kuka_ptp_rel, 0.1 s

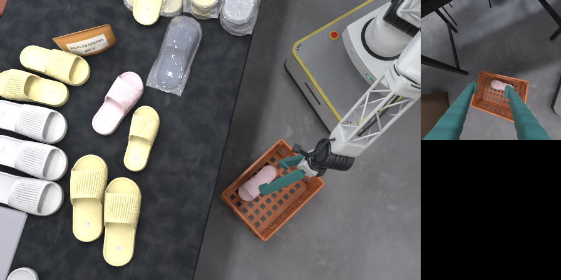R joints -25 29 120 -30 22 -55, 795 258 552, 27 -8 -96, -92 -31 -23, 114. Torso joints 142. Camera 1101 251 2092, -10 -16 -98, -86 52 0

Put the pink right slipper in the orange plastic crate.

PTP_REL {A1 0.86, A2 -2.21, A3 0.36, A4 3.57, A5 -0.01, A6 -5.01}
